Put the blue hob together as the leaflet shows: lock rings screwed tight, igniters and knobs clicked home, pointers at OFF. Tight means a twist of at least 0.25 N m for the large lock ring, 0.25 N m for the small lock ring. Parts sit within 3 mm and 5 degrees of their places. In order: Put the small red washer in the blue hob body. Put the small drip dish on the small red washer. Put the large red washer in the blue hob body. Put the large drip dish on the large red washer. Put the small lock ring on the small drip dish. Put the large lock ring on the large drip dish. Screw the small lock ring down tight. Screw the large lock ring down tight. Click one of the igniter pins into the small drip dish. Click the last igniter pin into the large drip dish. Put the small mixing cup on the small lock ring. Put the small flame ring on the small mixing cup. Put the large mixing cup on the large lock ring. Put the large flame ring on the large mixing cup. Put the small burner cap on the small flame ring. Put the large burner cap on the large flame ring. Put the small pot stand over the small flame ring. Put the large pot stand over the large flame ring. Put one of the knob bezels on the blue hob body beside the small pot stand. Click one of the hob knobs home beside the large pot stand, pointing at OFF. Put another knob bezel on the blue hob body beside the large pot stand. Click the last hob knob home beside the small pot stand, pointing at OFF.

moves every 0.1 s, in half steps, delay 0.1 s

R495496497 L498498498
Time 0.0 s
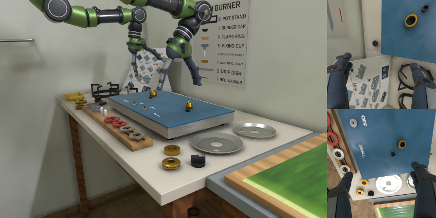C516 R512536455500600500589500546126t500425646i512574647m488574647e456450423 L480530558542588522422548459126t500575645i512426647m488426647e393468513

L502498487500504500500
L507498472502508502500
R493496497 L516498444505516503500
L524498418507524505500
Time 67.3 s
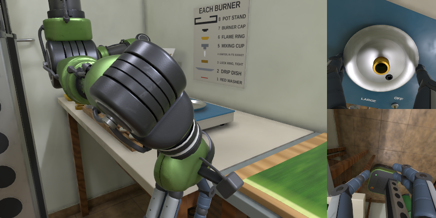C516 R505568323500600500429500429049t500466646i512533647m488532647e449511385 L487561531500600500569500427126t500584640i512417641m488417641e409511488

hold
Lt500495503i500506503m500504502
Lt500498501i500502501m500501501
Lt500501499i500499499m500499499
Lt500502498i500498498m500498498
Lt500503498i500497498m500497498
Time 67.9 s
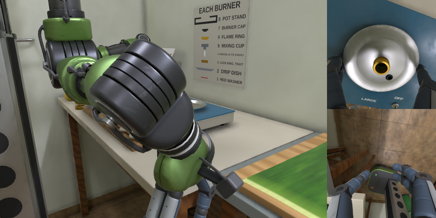C516 R505568323500600500429500429049t500466646i512533647m488532647e449511385 L487561531500600500569500427126t500586639i512416641m488416641e409511488

Lt500504497i500495497m500495497
Lt500505496i500494495m500494496
Lm500496497
Li500498498
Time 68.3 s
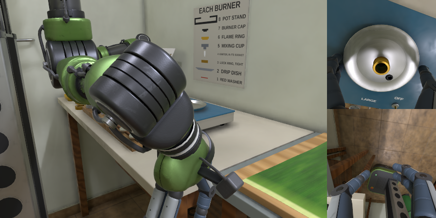C516 R505568323500600500429500429049t500466646i512533647m488532647e449511385 L487561531500600500569500427126t500591635i512410636m488410637e409511488

hold
R498498500 L498496500
R498490500e500490500 L498488500e502490502
R498472500e500474500 L498472500e502474502
R498454500e500458500 L498454500e502458502
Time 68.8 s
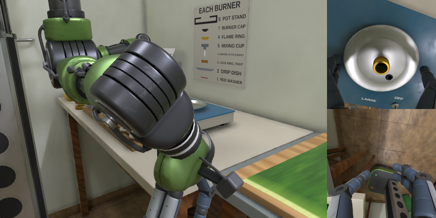C516 R505567323500600500429500429049t500466646i512533647m488532647e449510385 L487560531500600500569500427126t500592634i512409636m488409636e409510488

R498438500e500448500 L498438500e502448502
R498434500e500444500 L498434500e502444502
R498436498e500442500 L498436498e500442502
R498448498e500442500 L498448498e500442500
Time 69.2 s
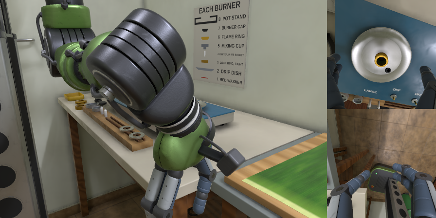C516 R505560323500600500429500429049t500466646i512533647m488532647e449504385 L487552531500600500569500427126t500592634i512409636m488409636e409504488

R498466498e500454500 Le500454500
L498484500
hold
hold
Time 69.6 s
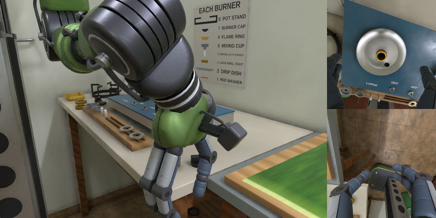C516 R505553323500600500429500429049t500466646i512533647m488532647e450496385 L487546531500600500569500427126t500592634i512409636m488409636e409496488

hold
R498500502 L495482495498506500500t500498502i500503502m500505503
R499506504 L490468488498516500500t500490508i500511508m500513509
R497520505 L486464480500538500500t500489508i500511508m500513509
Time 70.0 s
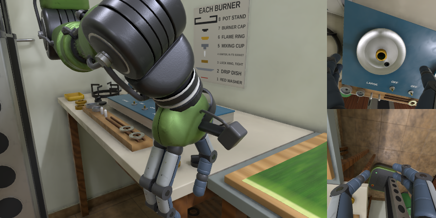C516 R505553323500600500429500429049t500466646i512533647m488532647e450496385 L486545531500600500568500426126t500590636i512411637m488412638e409496488

R496536503 L488470478502562500500t500487508i500511507m500513507
R496538503 L508478486507578493500t500485505i500513505m500514504
R498534500 L532486498513584483500t500486503i500512503m500513502
R498520500 L559492510524586475500t500489501i500509502m500512501
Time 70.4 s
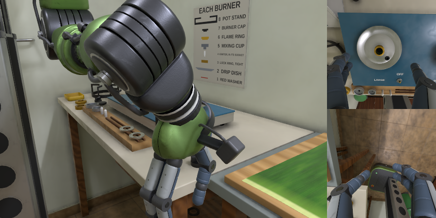C516 R505558323500600500429500429049t500466646i512533647m488532647e449496385 L486540528502600502542501409126t500573645i512426645m488429646e411496489

L577496518531588468500t500488500i500513501m500512500
L581498522539590468500t500489500i500513501m500511500
L577498522546594471500t500489500i500512500m500511500
R498500500 L566498518551598476500t500489500i500511500m500511500
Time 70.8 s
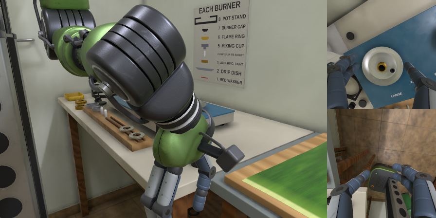C516 R505560323500600500429500429049t500466646i512533647m488532647e449496385 L498540531521597513497514401098t500558646i512441647m488444647e416496492

L558498516554602482500t500489500i500511500m500511500
L543498512555606490500t500489500i500511500m500511500
L532498508557610498500t500489500i500511500m500511500
L517498503554612508500t500496500i500510500m500505500
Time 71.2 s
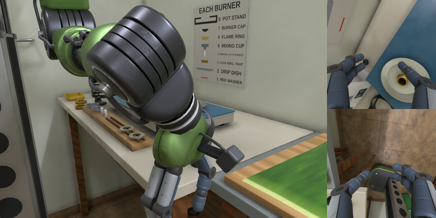C516 R505560323500600500429500429049t500466646i512533647m488532647e449496385 L507540534540589523450542424072t500545646i512455647m488457647e419495493

L504498497552614517500t500495500i500505500m500504500
L488498492549612526500t500499500i500500499m500501500
L475498486544610531500t500495499i500502499m500504499
L464496480539606538500t500498500i500502500m500501500
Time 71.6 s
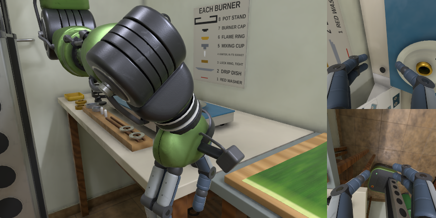C516 R505560323500600500429500429049t500466646i512533647m488532647e449496385 L508540534547586521416551480061t500540646i512461646m488462647e419495492

L453496474532602543500t500497499i500503500m500503499
L443496468527598546500t500501500i500501500m500499500
L434496461521592547500t500501500
L427496454515586548500
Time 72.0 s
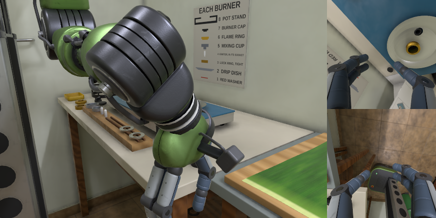C516 R505560323500600500429500429049t500466646i512533647m488532647e449496385 L501539530537592513412530536057t500537645i512463646m488464646e416496489

L420494452511582547500
L413496447504578546500
L411496447498574545500
L413496449495578540500
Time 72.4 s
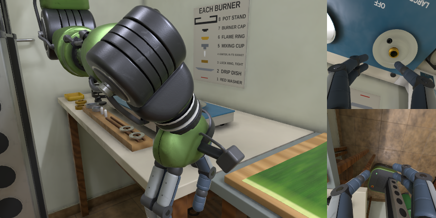C516 R505560323500600500429500429049t500466646i512533647m488532647e449496385 L489539522517598507431507572058t500538645i512463646m488463646e410496487

L422496453496584533500
L440498462498598523500
L460498471500610512500
L473498476499618506500
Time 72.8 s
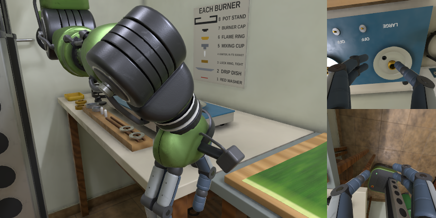C516 R505560323500600500429500429049t500466646i512533647m488532647e449496385 L478538515502600501471500596058t500538645i512463646m488463646e399496485

L482498477500620502500
L484500477500610500500
L484500477502594498500
L484504479500566498500
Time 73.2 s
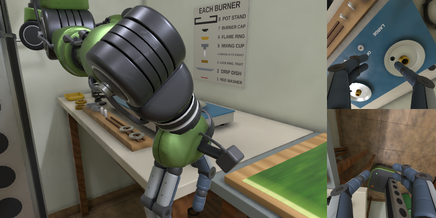C516 R505560323500600500429500429049t500466646i512533647m488532647e449496385 L475539511500600500532500595058t500538645i512463646m488463646e386494483

L487508482500542498500
L492508487
hold
L497504496
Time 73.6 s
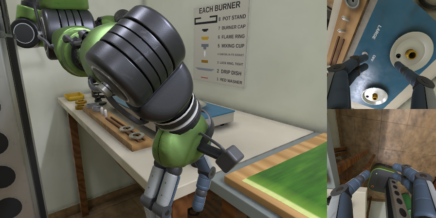C516 R505560323500600500429500429049t500466646i512533647m488532647e449496385 L473539508500600500553500585058t500538645i512463646m488463646e378492483

L498502498500502500500
hold
L498500500
B500501501
B500507506
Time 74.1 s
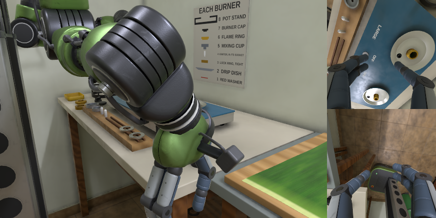C516 R505560323500600500429500429049t500466646i512533647m488532647e449496385 L473540508500600500554500584058t500538645i512463646m488463646e378491483

B499519517
B498533529
R494492509498500498500 B497546540
B497555548
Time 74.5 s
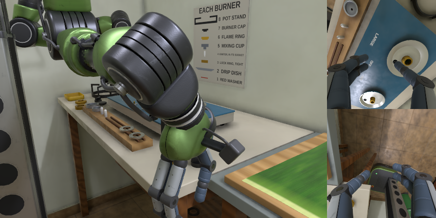C516 R507561333499600501432500426049t500466646i512533647m488532647e448496394 L467540516500600501551499586058t500538645i512463646m488463646e372491487

B496561554
B496563556
B495562555
B496557552
